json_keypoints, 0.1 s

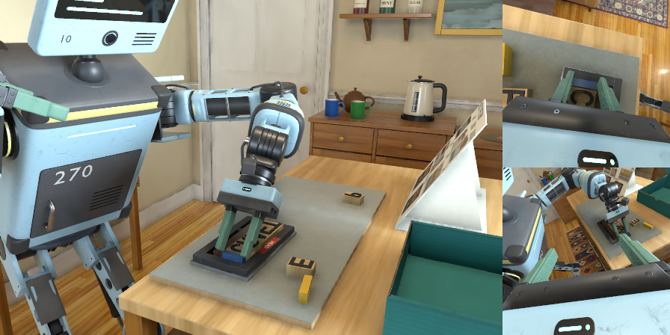R 415 -236 330, -1 91 -41, 100 -3 -9, 110. L 567 13 56, 13 -61 -78, -98 -22 1, 43. Base. Camera 1055 -506 426, -62 72 -29, 75 66 1
{"right": {"points": [415.5, -345.8, 378.7, 349.9, -234.3, 335.4, 479.4, -238.2, 324.3]}, "left": {"points": [551.5, 85.7, 150.4, 536.4, 6.0, 56.5, 597.6, 19.5, 56.1]}, "base": [0.0, 0.0, 0.000]}

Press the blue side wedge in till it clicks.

{"right": {"points": [415.7, -345.7, 378.7, 350.1, -234.1, 335.4, 479.5, -238.1, 324.2]}, "left": {"points": [551.8, 86.6, 151.0, 532.7, 5.6, 57.2, 603.6, 21.3, 57.4]}, "base": [-0.2, 0.1, 0.000]}
